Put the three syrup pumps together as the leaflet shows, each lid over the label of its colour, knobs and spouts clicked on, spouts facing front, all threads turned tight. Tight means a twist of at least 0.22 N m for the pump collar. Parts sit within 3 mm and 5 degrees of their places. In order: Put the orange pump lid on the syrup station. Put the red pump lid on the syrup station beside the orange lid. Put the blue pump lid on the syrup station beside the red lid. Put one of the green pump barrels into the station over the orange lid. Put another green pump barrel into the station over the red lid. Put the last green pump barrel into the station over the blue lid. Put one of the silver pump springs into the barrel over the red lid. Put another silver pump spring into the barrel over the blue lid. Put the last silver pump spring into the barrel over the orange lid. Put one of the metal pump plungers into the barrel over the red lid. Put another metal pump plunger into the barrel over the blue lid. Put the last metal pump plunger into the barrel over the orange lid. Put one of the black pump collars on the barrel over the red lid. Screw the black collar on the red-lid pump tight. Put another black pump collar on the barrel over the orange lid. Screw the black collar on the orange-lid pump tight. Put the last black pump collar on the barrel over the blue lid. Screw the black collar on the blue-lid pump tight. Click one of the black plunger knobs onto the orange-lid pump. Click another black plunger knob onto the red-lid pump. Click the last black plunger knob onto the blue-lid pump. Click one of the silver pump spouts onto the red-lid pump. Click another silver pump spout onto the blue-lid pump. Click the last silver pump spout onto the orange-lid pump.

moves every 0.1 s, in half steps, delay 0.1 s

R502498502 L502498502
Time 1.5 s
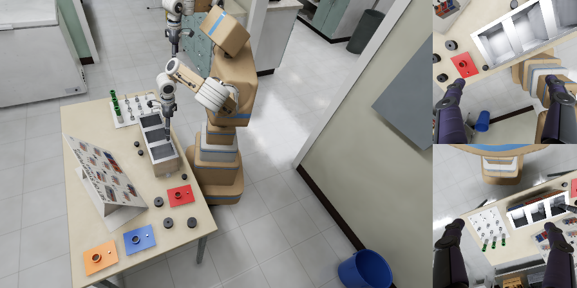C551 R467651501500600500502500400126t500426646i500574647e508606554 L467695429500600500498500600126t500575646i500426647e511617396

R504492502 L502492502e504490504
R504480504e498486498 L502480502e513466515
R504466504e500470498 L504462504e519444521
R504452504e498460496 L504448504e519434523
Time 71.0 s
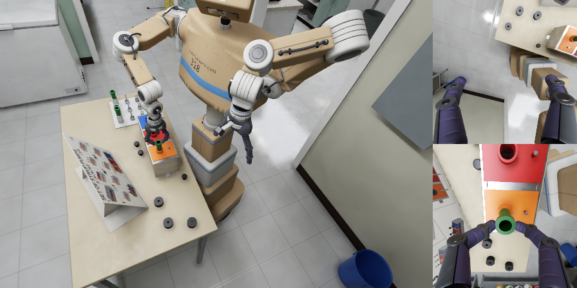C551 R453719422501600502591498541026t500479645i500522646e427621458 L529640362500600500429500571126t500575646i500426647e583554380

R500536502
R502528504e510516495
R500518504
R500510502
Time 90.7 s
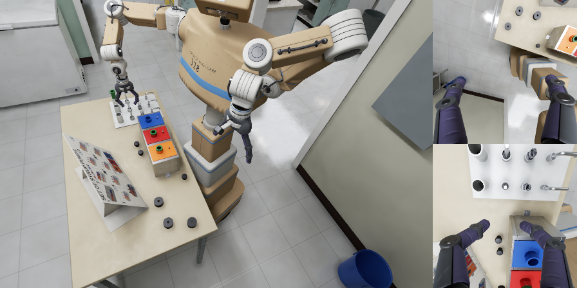C551 R398724495501600500591499541048t500467646i500532647e398620536 L529640362500600500429500571126t500575646i500426647e583554381

R427504582
R429504580
R429504582
R429506584
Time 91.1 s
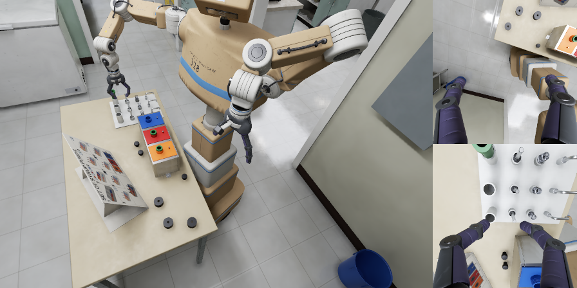C551 R380726515501600500591499541048t500467646i500532647e403620549 L529640362500600500429500571126t500575646i500426647e583554380

R431506580
R432508576
R440510569
R457514550
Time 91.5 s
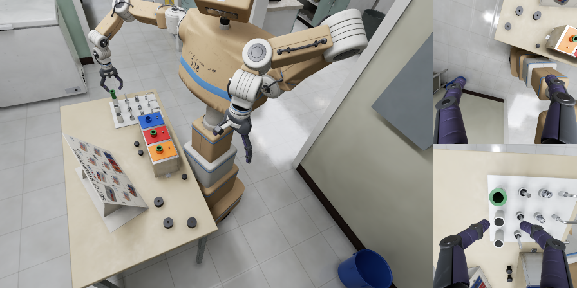C551 R366728531501600500591499541048t500467646i500532647e403622549 L529640362500600500429500571126t500575646i500426647e583554380

R476514531
R491508514
hold
R502496500500500502500
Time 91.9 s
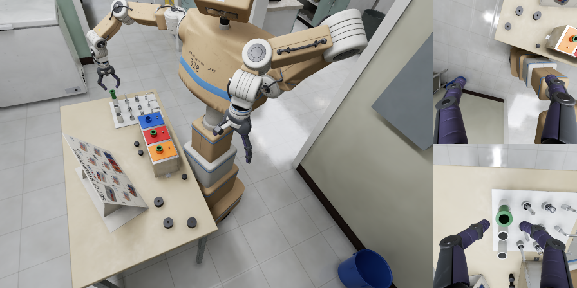C551 R362731535501600500591499541048t500467646i500532647e402624547 L529640362500600500429500571126t500575646i500426647e583554380

R504496498
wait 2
R502496500
hold
R502500500
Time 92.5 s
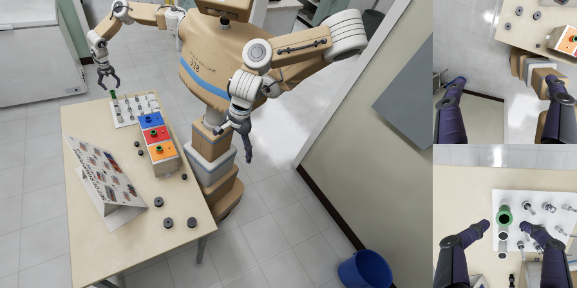C551 R362731535500600500591500541048t500467646i500532647e402623547 L529640362500600500429500571126t500575646i500426647e583554380

R502508500
R502518500
R502524498
R502524500t500505500i500495500
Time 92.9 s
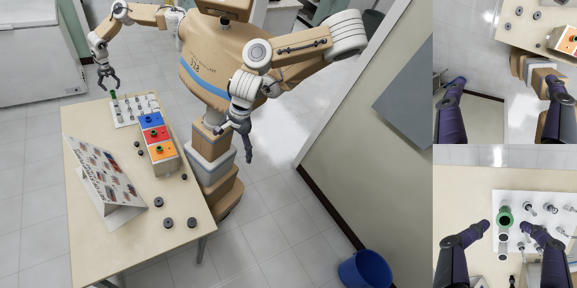C551 R362733535501600500591500541048t500467646i500532647e402625546 L529640362500600500429500571126t500575646i500426647e583554380

R504520500
R504512500t500505500i500495500
R502502500500500502500t500506500i500494500
R502496500t500506500i500494500
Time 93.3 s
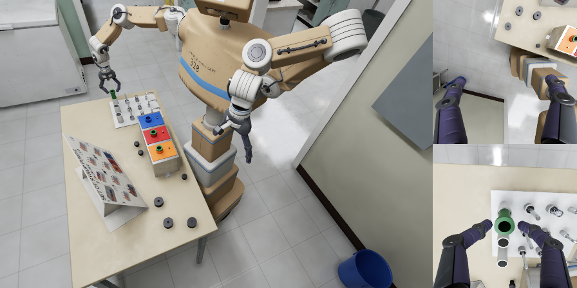C551 R362738535501600500591499541039t500472646i500528647e401628543 L529640362500600500429500571126t500575646i500426647e583554381

Rt500506500i500495500
Rt500506500i500494500
Rt500503499i500495499
Rt500506497i500489496
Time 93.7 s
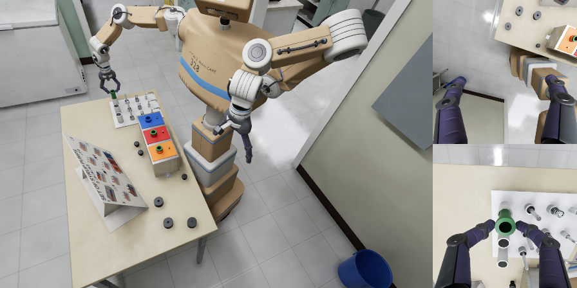C551 R362738535500600500591500541030t500478647i500524647e401628544 L529640362500600500429500571126t500575646i500426647e583554380

Rt500510496i500483494
Rt500511496i500483494
Rt500512496
Rt500508498i500490497
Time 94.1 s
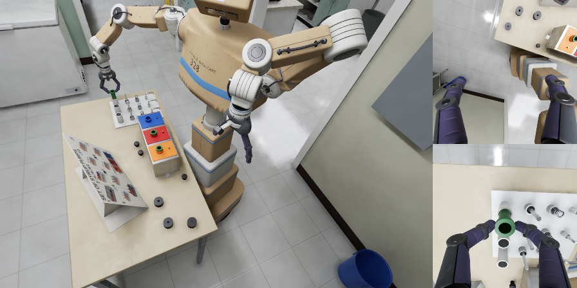C551 R362738535500600500591500541027t500478646i500522646e401628544 L529640362500600500429500571126t500575646i500426647e583554381

R504494498t500505499i500492498
hold
R504496498i500492498
hold
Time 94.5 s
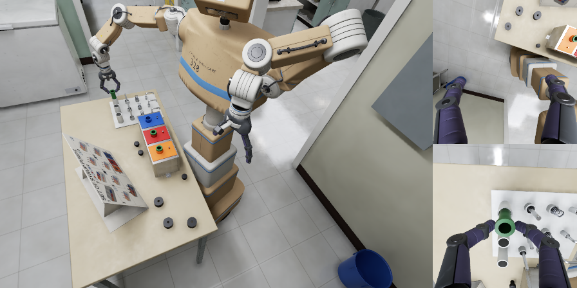C551 R362738535500600500591500541028t500477646i500522646e401628544 L529640362500600500429500571126t500575646i500426647e583554380

hold
R504480500t500507498i500490497
R504462500t500511496i500485495
R504444500t500513496i500483494
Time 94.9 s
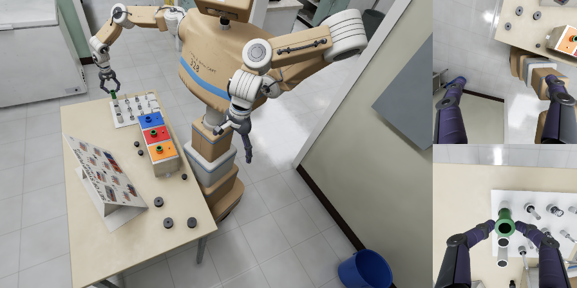C551 R363737534500600500591500541028t500477646i500522646e402627544 L529640362500600500429500571126t500575646i500426647e583554380

R504434498i500482494
R506428498t500513495i500480493
R510426493t500515494i500476491
R527434479t500518493i500473489
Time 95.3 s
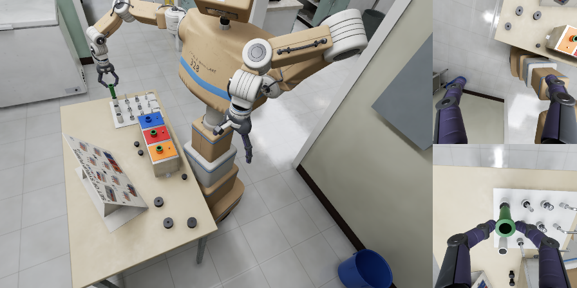C551 R363723534499600499591501541026t500479646i500522646e405619553 L529640362500600500429500571126t500575646i500426647e583554380

R544446462t500520492i500469487
R563458445t500522490i500466484
R576466432t500522489i500468483
R584472425t500515493i500480489
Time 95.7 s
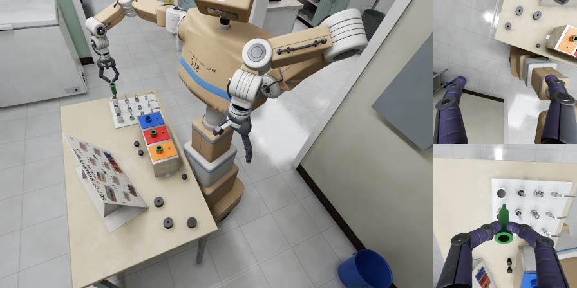C551 R373713525499600500591501541000t500492641i500503640e408617558 L529640362500600500429500571126t500575646i500426647e582554380

R584474425t500515494
R569478440t500494505i500508507
R538488470t500495505i500506507
Rt500497504i500505505
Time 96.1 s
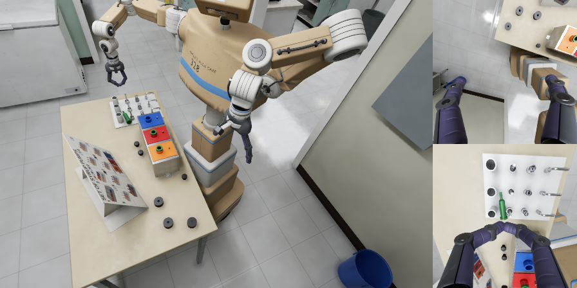C551 R387708513499600500591501542000t500492642i500504642e407616557 L529640362500600500429500571126t500575646i500426647e582554380

Rt500502501i500499502
R502498502500500500500t500505500i500495500
Rt500505500
Rt500505500
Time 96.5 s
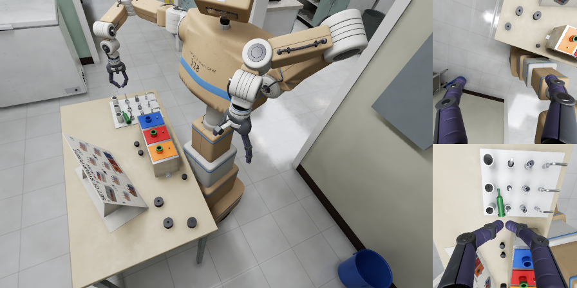C551 R388708512499600500591501541000t500492646i500507647e406616556 L529640362500600500429500571126t500575646i500426647e582554381

Rt500510495i500485492
R504502496500506500500t500510495i500484492
R504508494498516500500t500503498i500493497
R504514492496526500500
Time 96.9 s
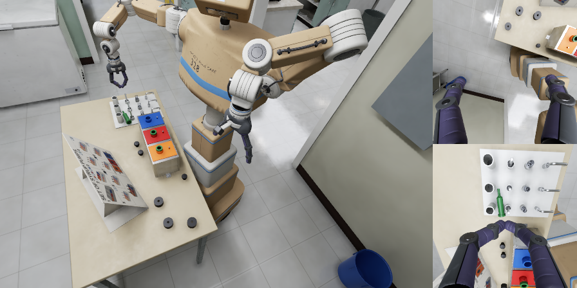C551 R388709511500600500592500539000t500494646i500505646e406616556 L529640362500600500429500571126t500575646i500426647e582554381

R505518490496534500500i500494498
R507520490496538500500t500503499i500494498
R506520492494540500500
R504516492494538500500
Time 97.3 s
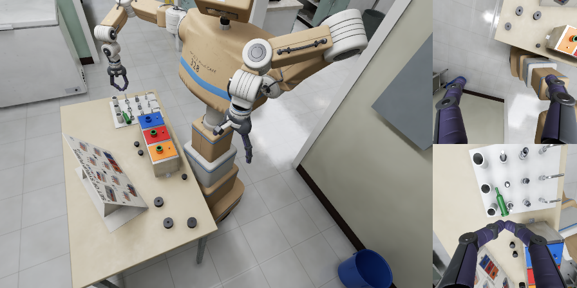C551 R389713509500600497599501515000t500493646i500506647e406618555 L529640362500600500429500571126t500575646i500426647e582554381

R504516492494540500500t500503498
R504514492494540500500i500495497
R506514494496540500500
R504514494496540502500i500495498
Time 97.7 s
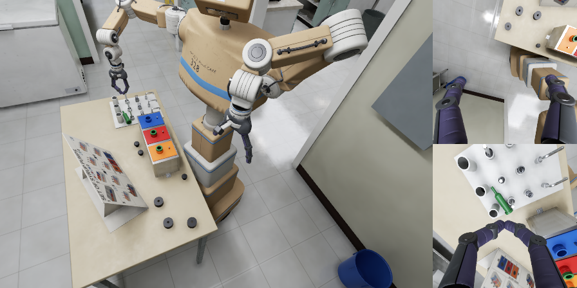C551 R389717508499600494599500486000t500492646i500505647e406619555 L529640362500600500429500571126t500575646i500426647e582554380

R504514492496538502500t500503499
R504512492494538502500i500496498
R504510494494540504500t500502499
R506512494496540504500
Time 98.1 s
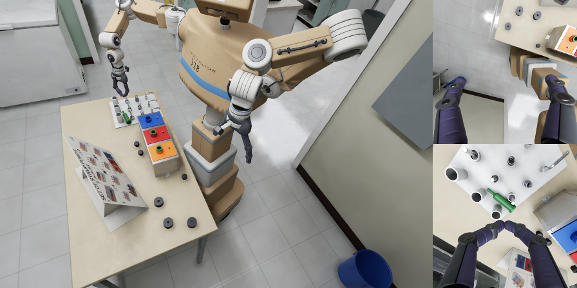C551 R389721506496600491591500458000t500492646i500505647e406620555 L529640362500600500429500571126t500575646i500426647e582554381

R506512494496538502500
R506512494496538502500t500498499i500501499
R504510494496538504500t500486501i500514501
R504510492496538504500t500476501i500526501
